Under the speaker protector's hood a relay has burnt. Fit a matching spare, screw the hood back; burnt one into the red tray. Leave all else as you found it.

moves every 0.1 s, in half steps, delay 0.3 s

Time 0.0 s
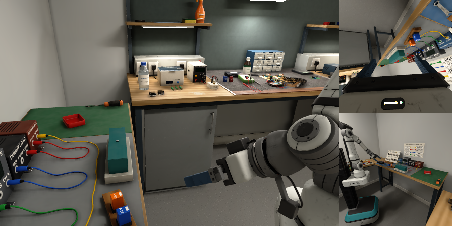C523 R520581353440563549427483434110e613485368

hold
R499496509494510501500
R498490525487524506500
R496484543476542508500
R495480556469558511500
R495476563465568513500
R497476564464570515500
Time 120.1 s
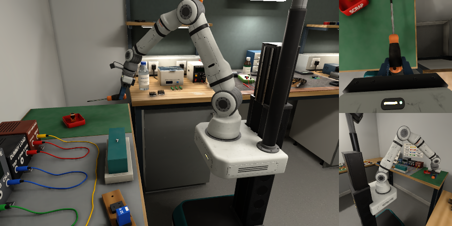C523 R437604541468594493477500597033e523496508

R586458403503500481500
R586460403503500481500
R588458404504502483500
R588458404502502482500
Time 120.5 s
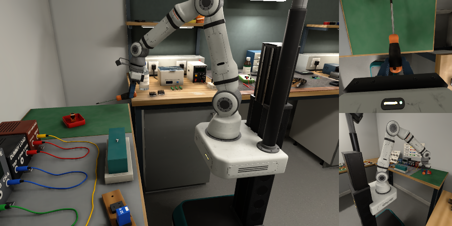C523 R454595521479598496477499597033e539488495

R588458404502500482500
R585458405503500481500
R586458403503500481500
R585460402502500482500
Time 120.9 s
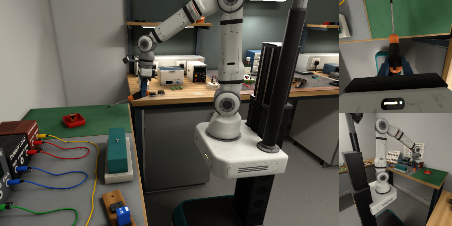C523 R470588504490599499478499598033e558485487

R580466402502500482500
R568478401502500482500
R554490402502500482500
R539506403502502482500
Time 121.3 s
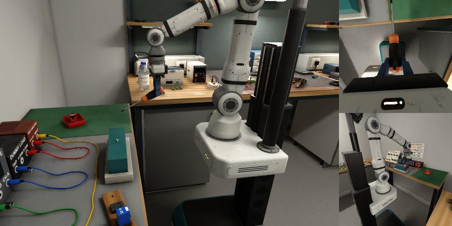C523 R489578483504600502478499597033e573485486

R527518406501502484500
R517530407501500484500
R511536405501500484500
R506540402501500484500
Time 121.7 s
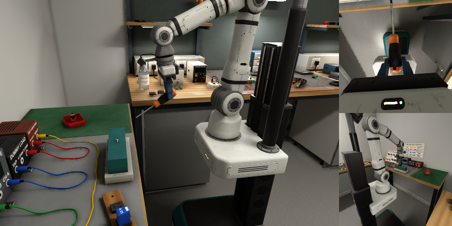C523 R500576466514599505478498597033e574485490

R505542403500500486500
R505536418500500488500
R505528437499500490500
R502516463
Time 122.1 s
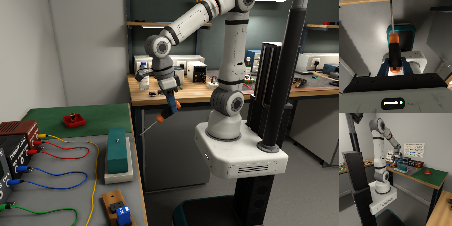C523 R504583444526596507478499598033e560485484

R501506484
R499500497500502500500
hold
hold
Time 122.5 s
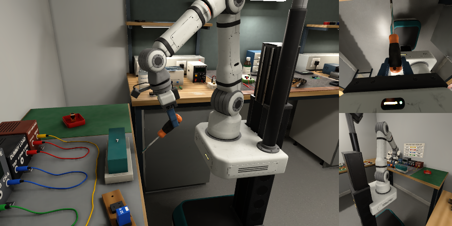C523 R505589431533594508478500597033e550486475

hold
hold
R482498495
R460496491
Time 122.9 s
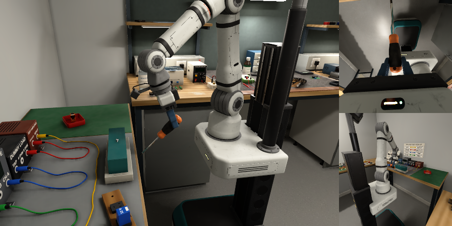C523 R505589431533594508479500598033e550486475

R450488489500498504500
R450478489498498511500
R454468490496500514500
R450466489495500518500
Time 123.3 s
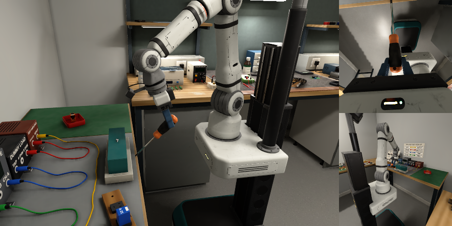C523 R500588430533594507479500598033e547487473

R445466489495500518500
R447468487495500518500
R444474488495500518500
R442478486496500521500
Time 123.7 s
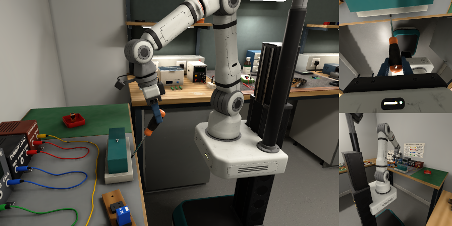C523 R490582428524597506478500598032e545487473

R439480487496500521500
R439484487496500521500
R439490487496500521500
R447492487497500519500
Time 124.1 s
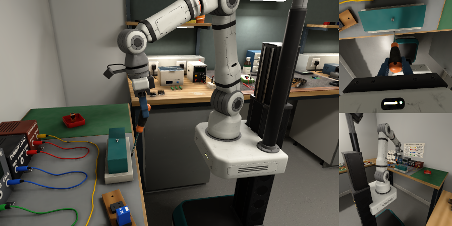C523 R479577425513599503478500598032e544487473

R467496493497500515500
hold
hold
hold
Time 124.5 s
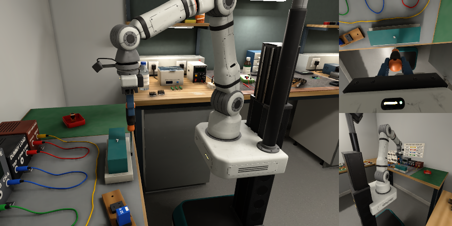C523 R468575422502600501478500598032e541488471

R509482501499478502490
R517466504499456502500
R520458506502434501500
R512462503503420499500
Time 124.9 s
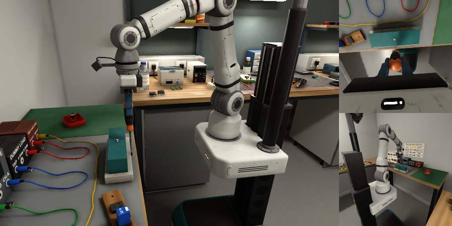C523 R467575422500600500477500597031e541488471

R503466499501408498500
R500468500501404498500
R497468501500402500500
R498468499502400501500
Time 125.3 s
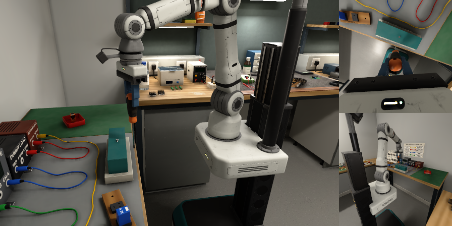C523 R470567423499600500433499574031e546487474

R498468499502400501500
R500470500501400498500
R496472500501400498500
R491474499500400500500
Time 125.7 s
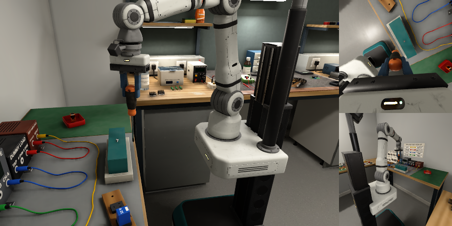C523 R470560423499600500401499513031e546487474

R485480497500400500500
R477486495500400500500
R471492493500400500500
R471492493500400500500
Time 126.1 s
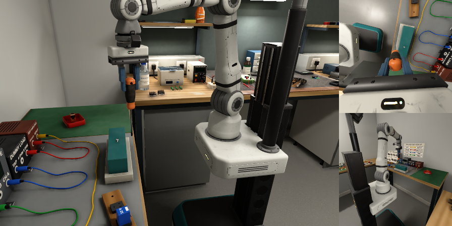C523 R469555423500600500412500453031e546487474

R470492495502400501500
R470494495502404501500
R477496495500420500500
R483496496500440500500
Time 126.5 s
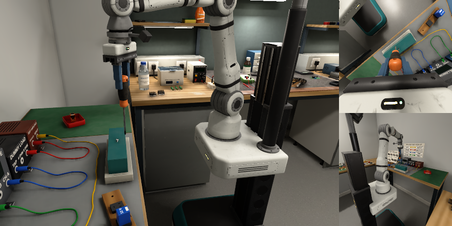C523 R464553422500600500464500407031e542488472

R491496499499468502500
R496498500499488502500
hold
hold
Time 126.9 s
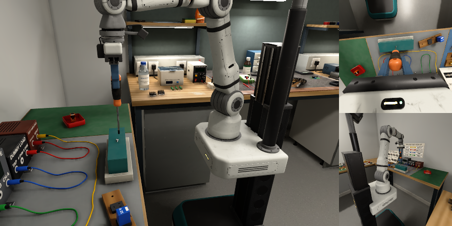C523 R458552421500600501523501403031e538489469

R497508498
R493516496
R493518496
R497514498
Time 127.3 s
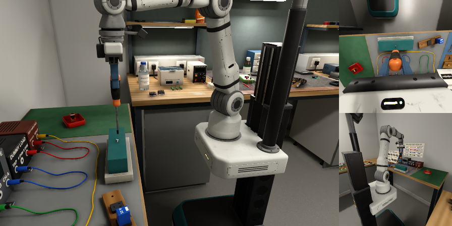C523 R458552420499600500525500403031e538489470

R500508500
hold
hold
hold
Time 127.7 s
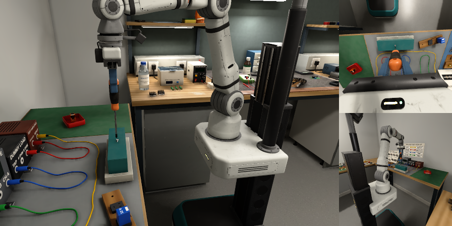C523 R457556420499600500525500403031e536490469

R502502501
R502506501
R502508501
R500508500
R500508500
R500510500500508500500
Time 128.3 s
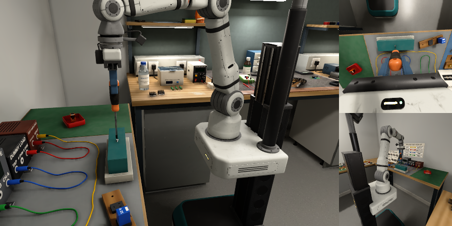C523 R457556420499600500525500403031e536490469

R500512500498548499500
R498514499498594499500
R499514497499620497500
R499512497501626498500
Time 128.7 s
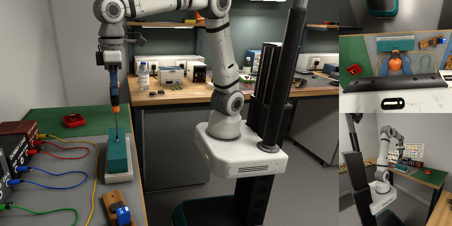C523 R457557420499600500525500403031e536490469

R499512497500626500500
R498512499500626500500
R497512501499626497500
R496512500499626497500
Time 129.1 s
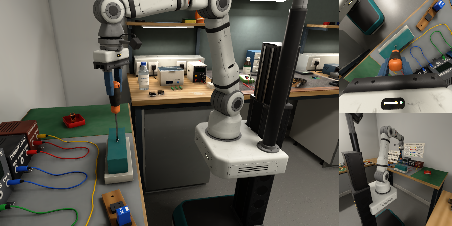C523 R457558420499600500451500413031e536490469

R497512501501626498500
R498512499501626498500
R499512502501628498500
R499512502499628497500
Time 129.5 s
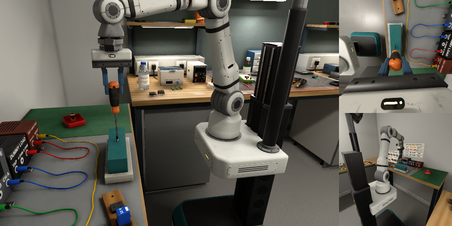C523 R457558420500600499402499483031e536490469

R499512502499626497500
R500512500501626498500
R500512500501626498500
R500512500499626497500
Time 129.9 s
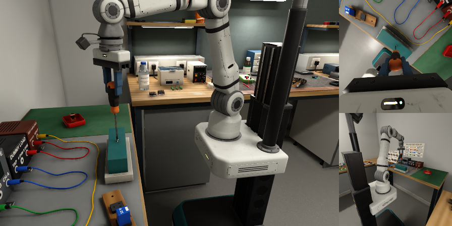C523 R457558420499600499425500566031e536490469

R501512503499626497500
R501512503499626497500
R502512501499626497500
R502512501499626497500
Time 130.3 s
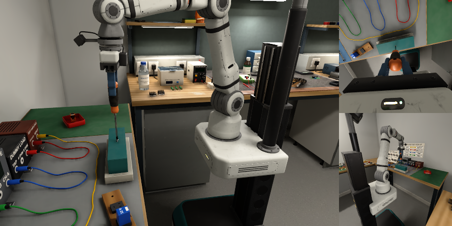C523 R457558420499600500503500600031e536490469

R502512501499626497500
R503512499499618497500
R501512498499578497500
hold
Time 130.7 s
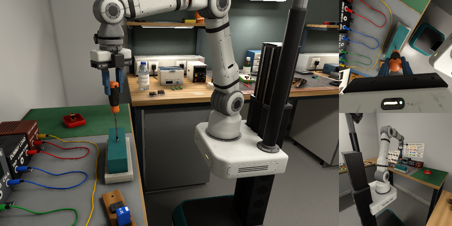C523 R457558420499600500580501560031e536490469

hold
hold
R500500500
R501490498499494497500
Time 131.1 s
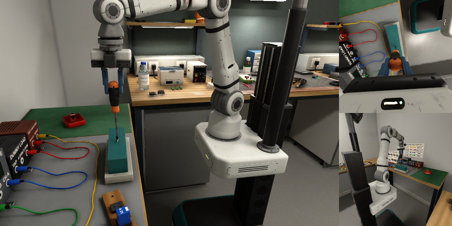C523 R457558420499600500600501509031e536490469

R499488497500452500500
R501492498500406500500
R500498500500380500500
R497500501501376498500
R498500499500376500500
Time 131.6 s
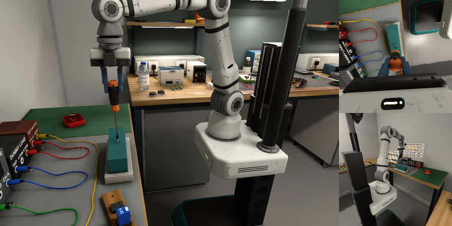C523 R457557420500600500598500521031e536490469

R499500497500376500500
R501500498500374500500
R500498500502374501500
R500500500502374501500
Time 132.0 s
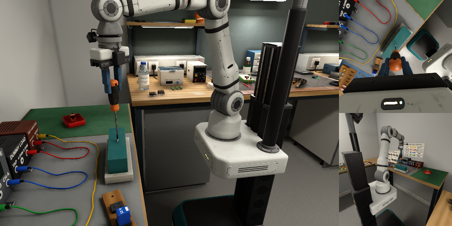C523 R456556420500600500557500582031e535490468

R501498498500376500500
R501500498501376498500
R500500500500376500500
R503500499500374500500
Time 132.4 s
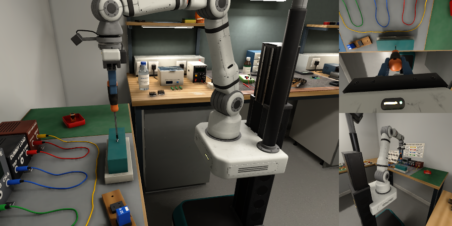C523 R456556420500600500462500592031e536490468

R503498499500374500500
R503498499502374501500
R500500500500376500500
R502500501500376500500
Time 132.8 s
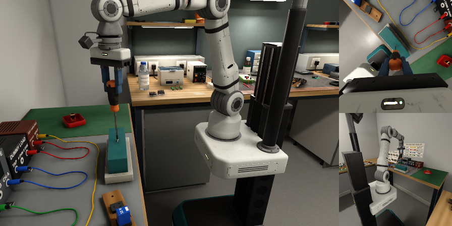C523 R456557420500600500408500540031e535490468

R501500503500374500500
R502498501500374500500
R502498501500376500500
R501500503500376500500
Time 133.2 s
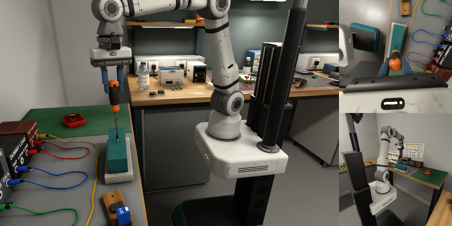C523 R457557420500600500417500444031e536490468

R501504503500382500500
R499510502500424500500
R500514500500478500500
R501512498500544500500
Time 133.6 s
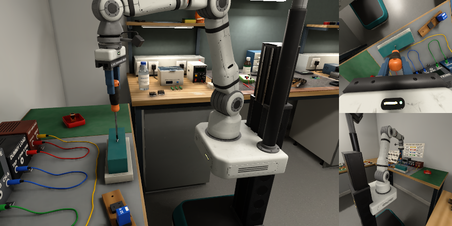C523 R457557420500600500491500400031e536490469

R501510498500594500500
R499510497500620500500
R498510499500626500500
R498510499498628499500
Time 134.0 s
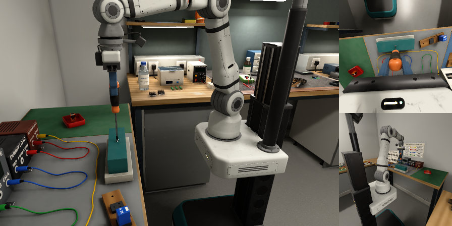C523 R457558420500600500520500402031e536490469

R498510499498628499500
R498510499501628498500
R497510498501626498500
R497510501499628497500
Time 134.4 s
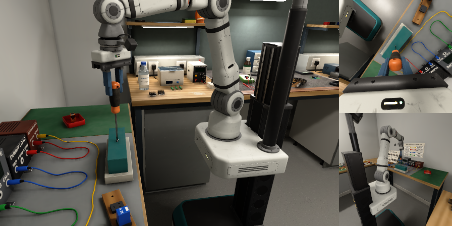C523 R457558420499600500433499426031e536490469

R497510501498628499500
R500510500500628500500
R498510499501626498500
R497510501499628497500
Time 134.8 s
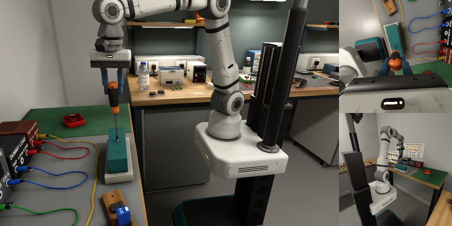C523 R457558420500600500400500505031e536490468

R499510502499628497500
R500510500498628499500
R502510501500626500500
R500510500498628499500
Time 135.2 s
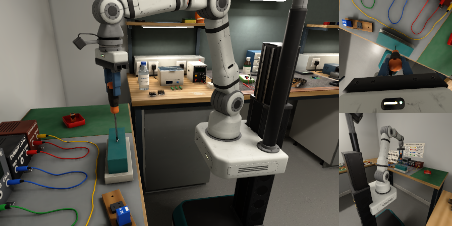C523 R456558420499600500432499573031e535490468

R500510500499628497500
R500510500499628497500
R502510501498626499500
R502510501498628499500
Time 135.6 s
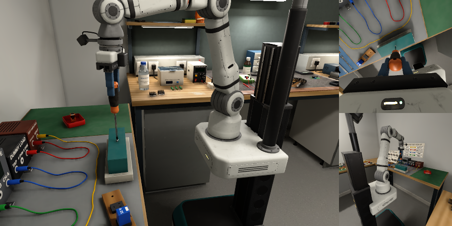C523 R457558420499600500525500597031e536490468

R500510500498620499500
R501510498499578497500
R501510498500532500500
hold
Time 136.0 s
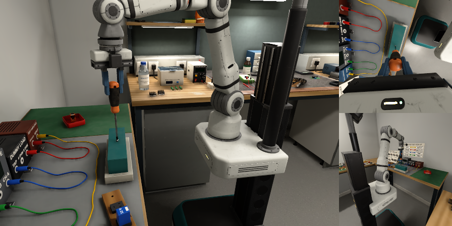C523 R457558420499600500586501551031e536490469

hold
R498500499
R498490499499494497500
R498488499499452497500
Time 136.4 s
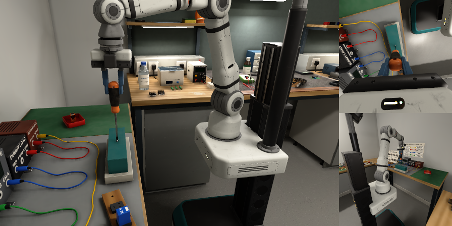C523 R457558420499600500600501509031e536490469

R500492500500406500500
R500498500500382500500
R500500500500376500500
R498500499500374500500
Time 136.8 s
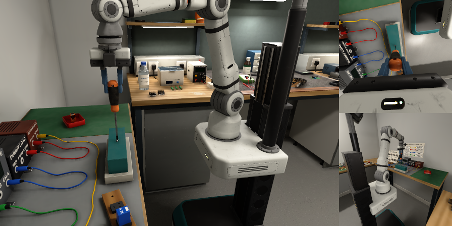C523 R457557420500600500599500513031e535490468

R498500499500374500500
R501498498500376500500
R501500498500376500500
R501498498502374501500
